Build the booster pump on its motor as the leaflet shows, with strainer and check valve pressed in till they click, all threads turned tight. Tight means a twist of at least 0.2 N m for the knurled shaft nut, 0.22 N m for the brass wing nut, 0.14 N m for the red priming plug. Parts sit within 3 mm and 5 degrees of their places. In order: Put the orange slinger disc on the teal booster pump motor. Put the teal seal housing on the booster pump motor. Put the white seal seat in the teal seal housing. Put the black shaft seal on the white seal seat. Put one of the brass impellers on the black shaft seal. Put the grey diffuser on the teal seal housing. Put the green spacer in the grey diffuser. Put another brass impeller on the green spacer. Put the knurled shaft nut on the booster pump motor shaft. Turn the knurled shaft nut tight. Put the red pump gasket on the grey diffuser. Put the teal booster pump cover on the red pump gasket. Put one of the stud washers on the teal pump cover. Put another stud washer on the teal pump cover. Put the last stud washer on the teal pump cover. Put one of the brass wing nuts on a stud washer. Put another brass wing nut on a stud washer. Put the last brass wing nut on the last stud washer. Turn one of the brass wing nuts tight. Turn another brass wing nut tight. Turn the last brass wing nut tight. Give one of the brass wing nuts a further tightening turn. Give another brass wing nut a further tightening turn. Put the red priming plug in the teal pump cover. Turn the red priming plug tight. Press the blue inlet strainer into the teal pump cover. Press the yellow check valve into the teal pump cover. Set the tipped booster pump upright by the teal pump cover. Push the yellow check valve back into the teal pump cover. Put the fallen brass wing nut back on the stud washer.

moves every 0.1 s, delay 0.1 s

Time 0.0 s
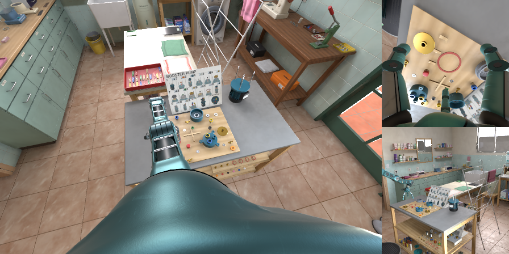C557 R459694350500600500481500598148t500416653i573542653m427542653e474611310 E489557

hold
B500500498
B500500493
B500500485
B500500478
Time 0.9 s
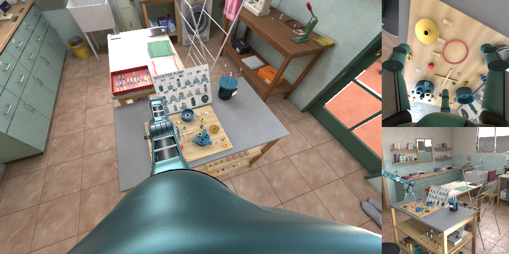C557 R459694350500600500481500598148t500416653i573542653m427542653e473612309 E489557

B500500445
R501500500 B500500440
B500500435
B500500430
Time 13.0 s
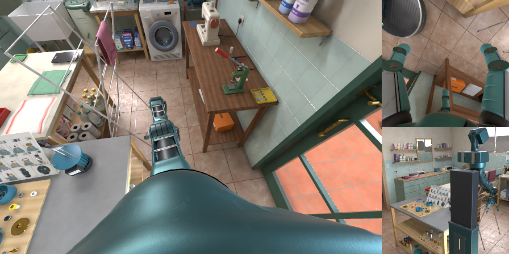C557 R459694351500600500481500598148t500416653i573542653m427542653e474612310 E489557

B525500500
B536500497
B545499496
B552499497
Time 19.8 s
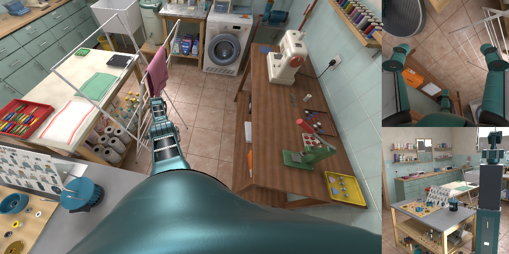C557 R459694350500600500481500598148t500416653i573542653m427542653e474612309 E489557

B502499509
B502499509
B502499509
B502499509
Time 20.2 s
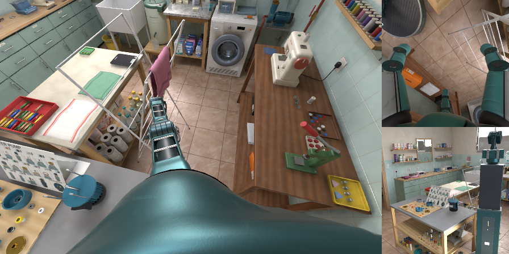C557 R459694350500600500481500598148t500416653i573542653m427542653e474612310 E489557

B502499509
B501499510
B501499509
B502499509
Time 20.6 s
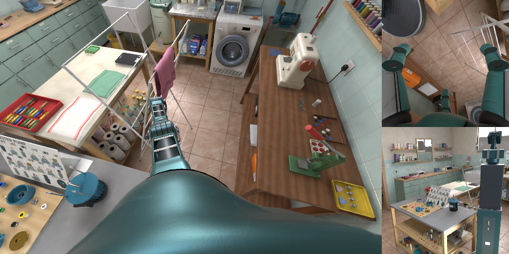C557 R459694350500600500481500598148t500416653i573542653m427542653e474612309 E489557

B502499509
B502499510
B502499510
B502499509
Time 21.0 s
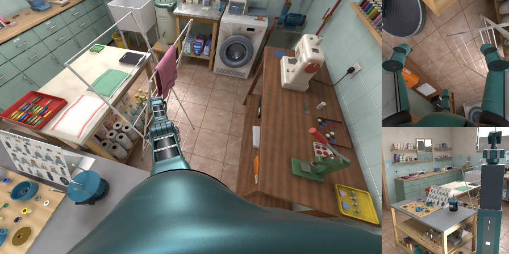C557 R458694350500600500481500598148t500416653i573542653m427542653e474612309 E489557

B501499509
B501499509
B502499508
B502499508
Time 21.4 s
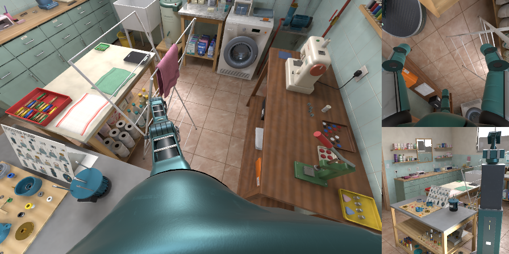C557 R458694350500600500481500598148t500416653i573542653m427542653e474612309 E489557

B501499508
B501499508
B501499506
B501499506
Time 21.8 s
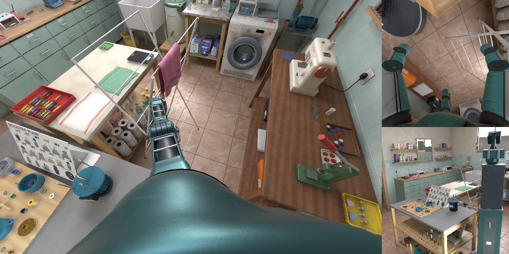C557 R459694350500600500481500598148t500416653i573542653m427542653e474612310 E489557

B501499506
B501499505
B501499505
B501499505
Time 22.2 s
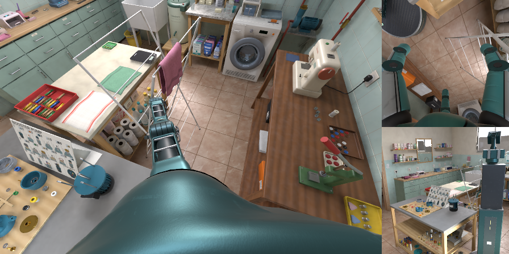C557 R458694350500600500481500598148t500416653i573542653m427542653e474612310 E489557

B501499504
B501499503
B500499503
hold
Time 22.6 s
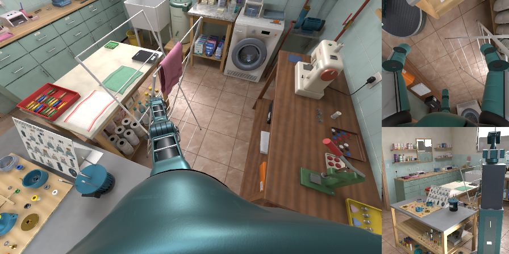C557 R458694351500600500481500598148t500416653i573542653m427542653e474612310 E489557

B500499501
hold
B501499502
B503500513
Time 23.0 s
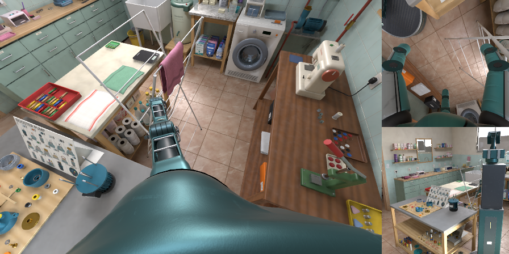C557 R459694350500600500481500598148t500416653i573542653m427542653e474612310 E489557

B506500532
R498501501 B509500551
R497501501 B511500561
R497501500 B512500563
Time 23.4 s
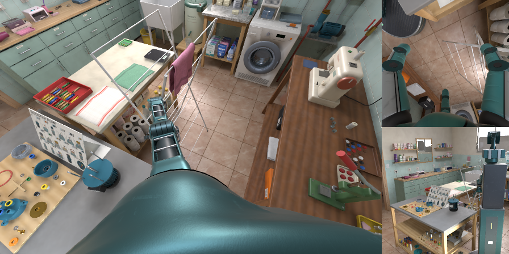C557 R458694351500600500481500598148t500416653i573542653m427542653e475611310 E489557

B510500556
B507500542
R502499499 B504500520
hold
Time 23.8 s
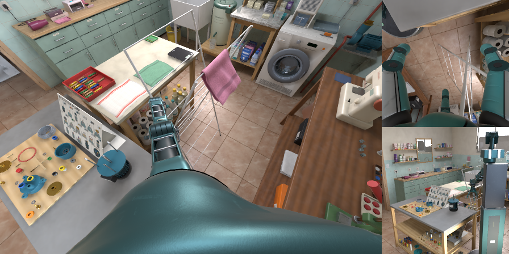C557 R458694350500600500481500598148t500416653i573542653m427542653e475611309 E489557

R503499500
hold
hold
hold
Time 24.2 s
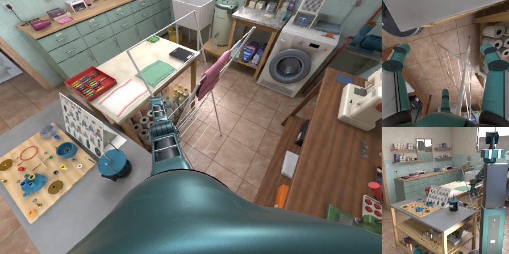C557 R459694350500600500481500598148t500416653i573542653m427542653e474612309 E489557

hold
hold
hold
hold
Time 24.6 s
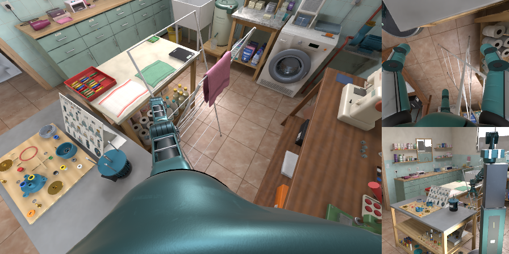C557 R459694350500600500481500598148t500416653i573542653m427542653e474612309 E489557

hold
hold
hold
hold
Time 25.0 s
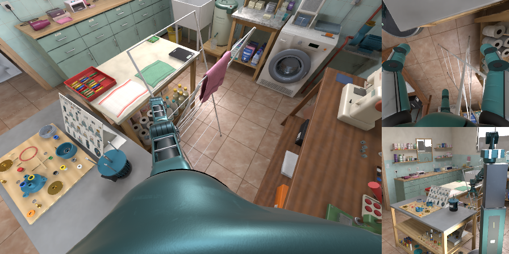C557 R459694350500600500481500598148t500416653i573542653m427542653e474612309 E489557

hold
hold
hold
hold
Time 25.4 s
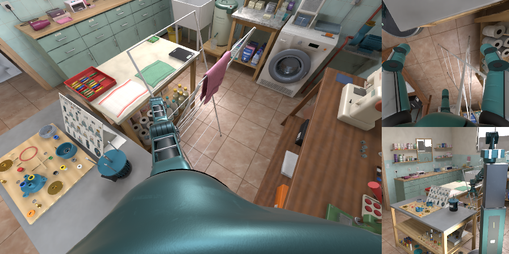C557 R459694350500600500481500598148t500416653i573542653m427542653e474612309 E489557

hold
E504500
E523500
E553500
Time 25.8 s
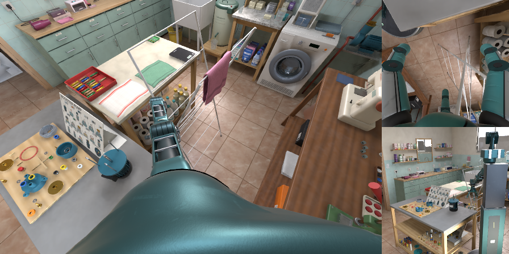C557 R459694350500600500481500598148t500416653i573542653m427542653e474612309 E489557

E587500
E613500
E625500
E619500
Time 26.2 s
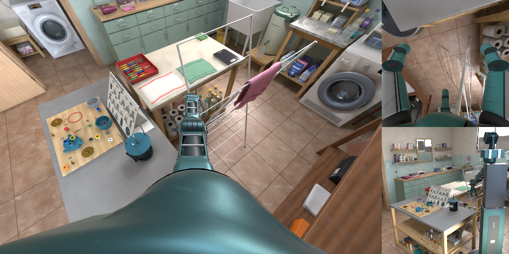C557 R505694356500600500518500598148t500416653i573542653m427542653e504612313 E510557

E597500
E562500
hold
hold
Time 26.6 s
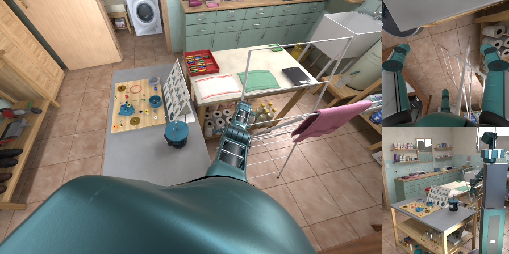C557 R553694344500600500554500584148t500416653i573542653m427542653e536612304 E533557

hold
hold
hold
hold
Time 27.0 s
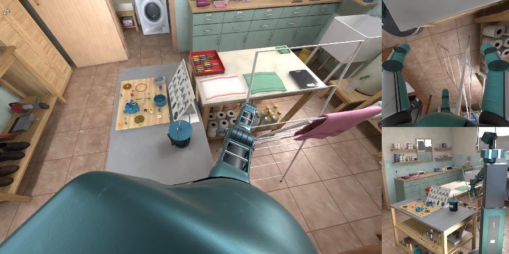C557 R556694343500600500556500583148t500416653i573542653m427542653e537612303 E534557

hold
hold
hold
hold
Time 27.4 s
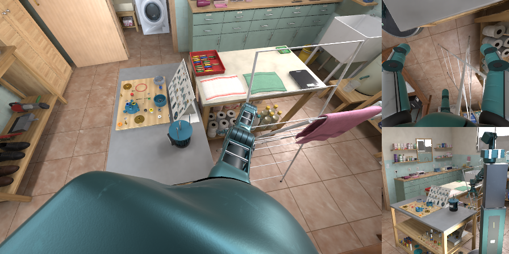C557 R556694343500600500556500583148t500416653i573542653m427542653e537612303 E534557

hold
hold
hold
hold
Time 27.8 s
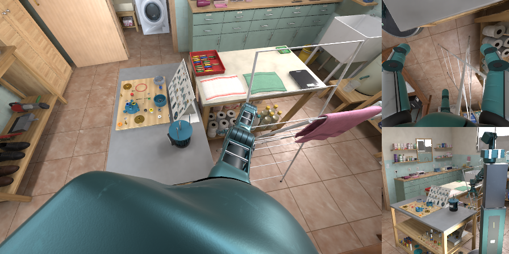C557 R556694343500600500556500583148t500416653i573542653m427542653e537612303 E534557

hold
Rt500502499i495497500m505497500
Rt500517505i482489505m518489505
Rt500532507i478488505m522488505
Rt500532506i478488504m522488504
Rt500532502i478487501m522487501
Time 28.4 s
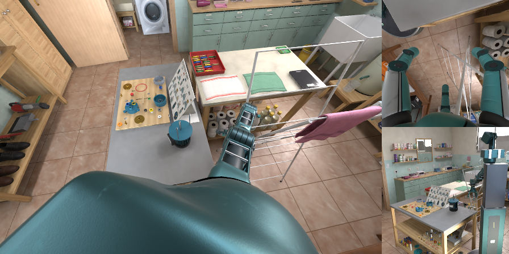C557 R556694343500600500556500583121t500431657i559534656m441534656e537612303 E534557

Rt500532498i480488499m520488499
Rt500532495i483490498m517490498
Rt500528494i488493497m512493497
Rt500519495i491495496m509495496
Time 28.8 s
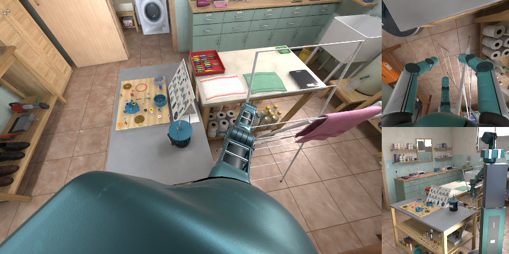C557 R556694343500600500556500583049t500477656i533519656m467519656e537612303 E534557

Ri494497497m506497497
hold
hold
R499500501
R498500503502498501500
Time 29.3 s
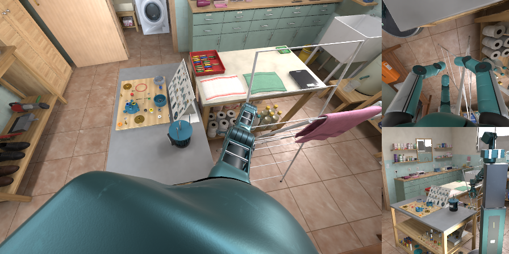C557 R556694343500600500556500583029t500491652i526515653m474515653e537612303 E534557

R496499507504494502500
R492499512506491504500
R489498518509487505500
R486497522512483507500
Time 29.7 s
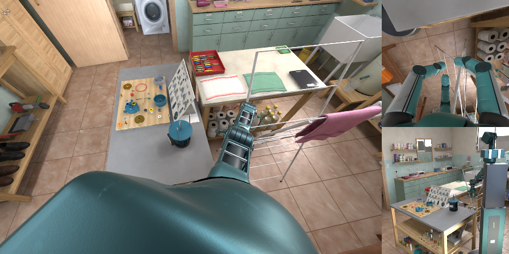C557 R554694346497600505550497587029t500491652i526515653m474515653e537612303 E534557

R482495524514479508500
R479492526516476508500
R475491526518473508500
R472489525519470509500
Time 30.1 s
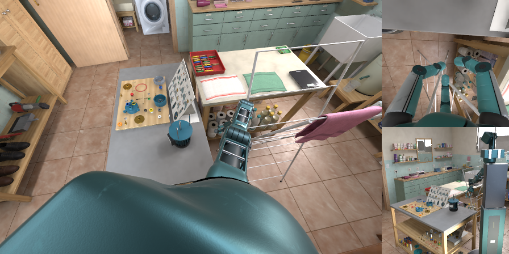C557 R546691356482596521523483596029t500491652i526515653m474515653e534612304 E534557

R470487522519467509500
R469485520519465508500
R469484516518464507500
R469484511518464506500
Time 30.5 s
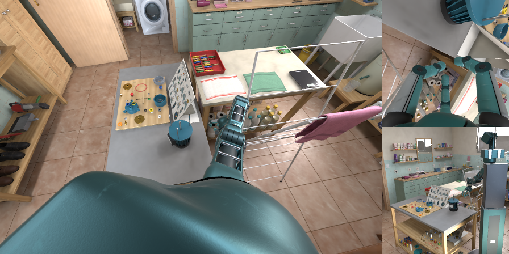C557 R533686366457584532482457589029t500492652i526515653m474515653e531614304 E534557

R471484507517464505500
R474486502516464503500
R478488500515466502500
R482491497514468502500
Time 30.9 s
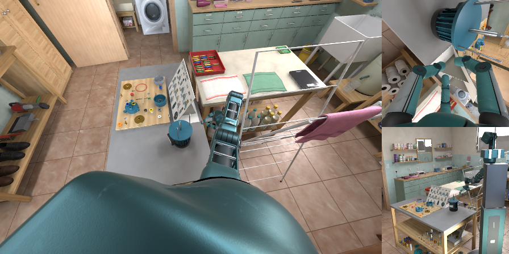C557 R520679369436574522446437555029t500492652i526515653m474515653e526616304 E534557

R485491497512471501500
R488493496510475500500
R491495497509479499500
R494497497507483499500
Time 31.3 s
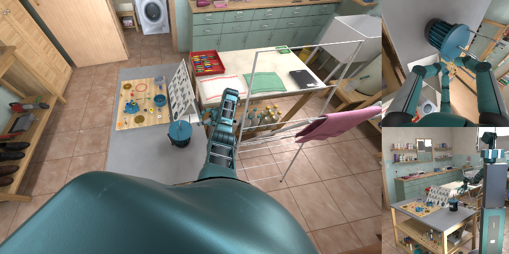C557 R513675368429570506431429516029t500492652i526515653m474515653e523617304 E534557

R496497498504488499500
R498498498502493500500
R500499499501497500500
hold
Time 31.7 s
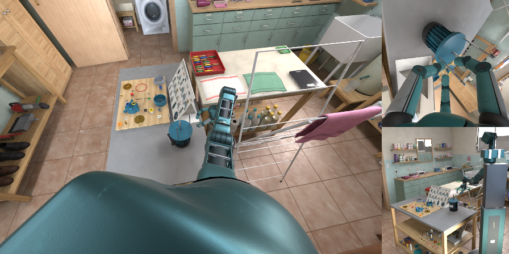C557 R511674366429571497429429498029t500492652i526515653m474515653e522618304 E534557

R500500500
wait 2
R500502500
R500507500e500507500
R500513500e500515500
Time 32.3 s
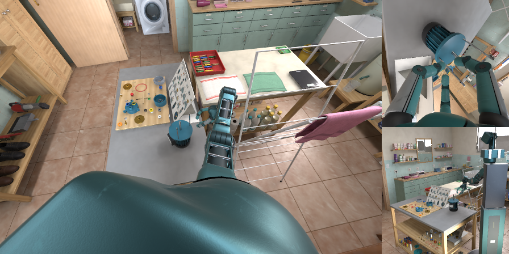C557 R511674366430571497429429497029t500492652i526515653m474515653e522618304 E534557

R500519500e500521500
R500524501e500521500
R500527501e500521500
R500525500e500521500
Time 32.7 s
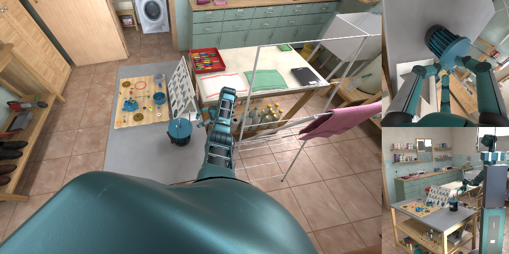C557 R511675366430571497429429497029t500492652i526515653m474515653e522618304 E534557

R500522500e500521499
R500521500e500521499
R500522500e500522500
R500522500e500523499
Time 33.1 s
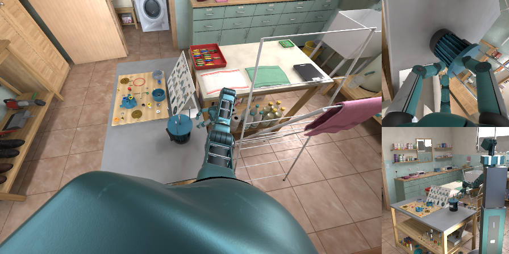C557 R511676366429571497429429497029t500492652i526515653m474515653e522618304 E534557

R500521500e500523499
R500521500e500522499
R500522500e500521500
R500521500e500521500
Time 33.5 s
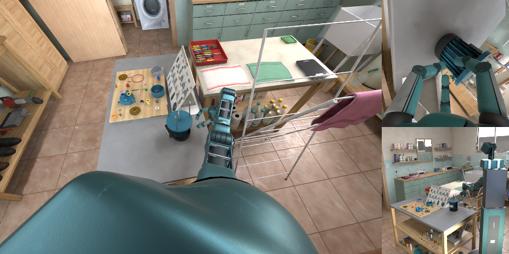C557 R511675366430571497429429497029t500492652i526515653m474515653e522618304 E534557

R500520500e500522500
R500521500e500523499
R500523500e500523499
R500520500e500522499
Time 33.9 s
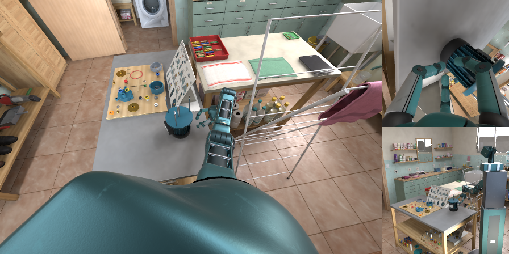C557 R511675366430571497429429497029t500492652i526515653m474515653e522618304 E534557

R500515500e500522499
R500509500e500515499
hold
hold
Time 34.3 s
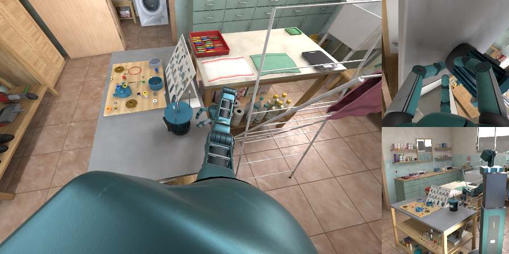C557 R511674366430571497429429497029t500492652i526515653m474515653e522618304 E534557

hold
hold
R493508499
R485514499
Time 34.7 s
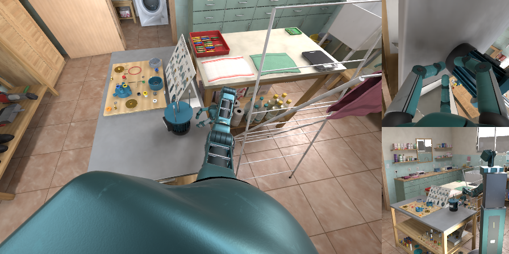C557 R511674366430571497429429497029t500492652i526515653m474515653e522618304 E534557

R479514499
R479510500
R482506499
R487502499
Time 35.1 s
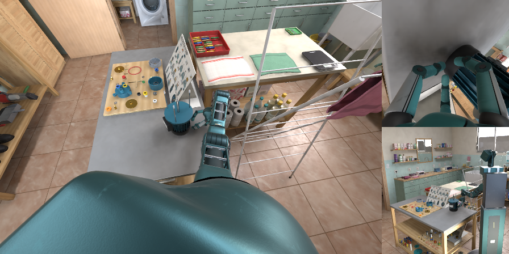C557 R503679366430571497429429497029t500492652i526515653m474515653e518620303 E534557

R489500500
R486500500m501499499
R482500500501499501500
R479500500m502499499
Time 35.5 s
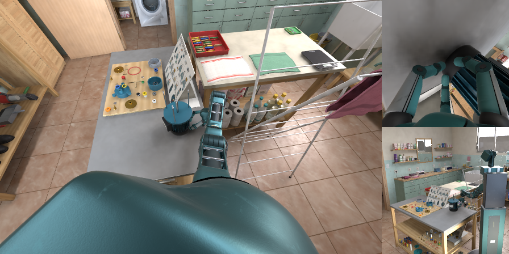C557 R500679366430571497429430497029t500492652i525515652m474515652e515621302 E534557

Ri500500502m503498500
R481500500i501500503m503498501
Rm503498502
hold
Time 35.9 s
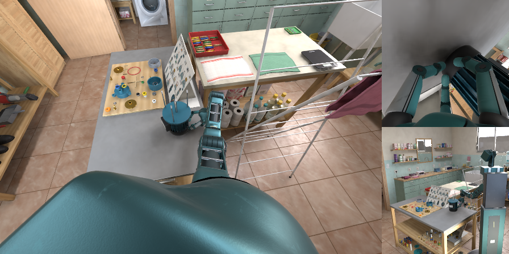C557 R498679366430571497429430496027t500492652i524514652m475514652e514622302 E534557

hold
R481501499499500501500
R476501499
R471501499
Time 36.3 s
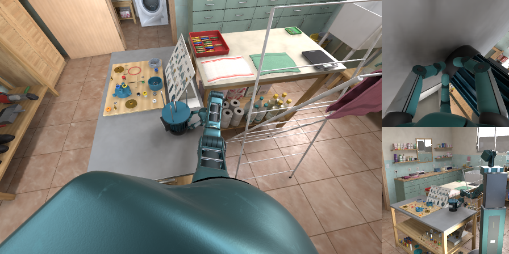C557 R498679366430571497429430496026t500492652i524514653m476514653e514622302 E534557

R468501498i503502500m498501500
R467501498i505503500m495503499
R472501499i507504500m492504499
R475500499i509505502m490506501
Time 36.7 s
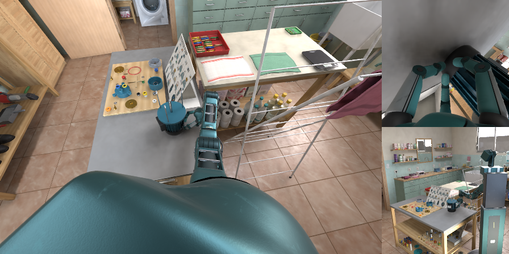C557 R491679366430571497429430497025t500492652i523514651m477513651e511623301 E534557

R476499498i510506504m489506503
R475499498i510506504m490506504
R474499498
R474499498
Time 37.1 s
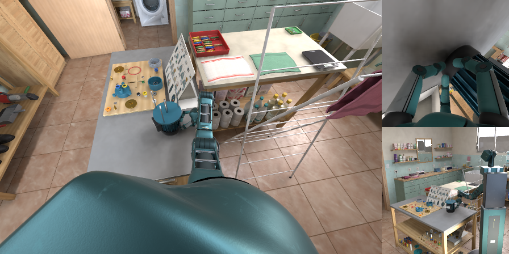C557 R485679365430571497429430497026t500492652i523513650m475514650e508624300 E534557

R476499498
R481499498
hold
R488499498
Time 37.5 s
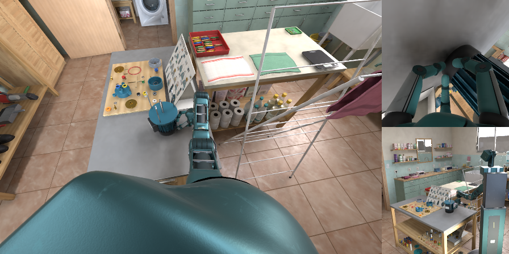C557 R481679365430571497429430497026t500492652i522513650m475515651e506624300 E534557

hold
R487499498
R481499498
R474499498
R468499497i504503504m500500502
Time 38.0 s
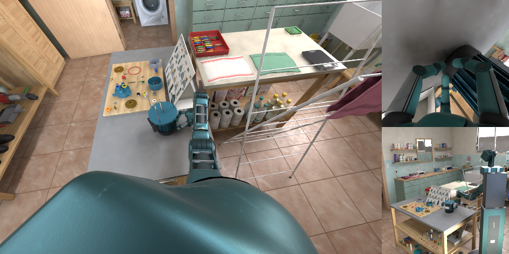C557 R480679365430571497429430498026t500492652i522513649m475515651e505624300 E534557

R464499497m500500503
R462500497m503498503
R463501496i506504505m504498503
R469501497i509505505m505497502
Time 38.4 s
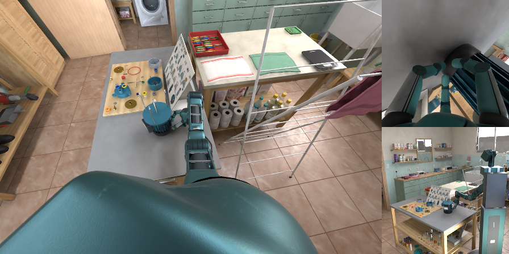C557 R472679365430571497429430497025t500492652i521512650m474515653e501624300 E534557

R472501497i512507505m505497501
R472502497
R470502497
R468502497
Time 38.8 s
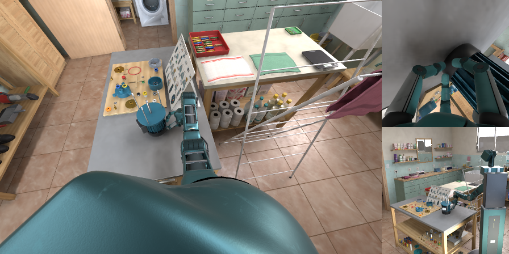C557 R465679365430571498429429497025t500492652i521512652m475514655e498624300 E534557

R468502497
R470501498
R473501498
R479501499
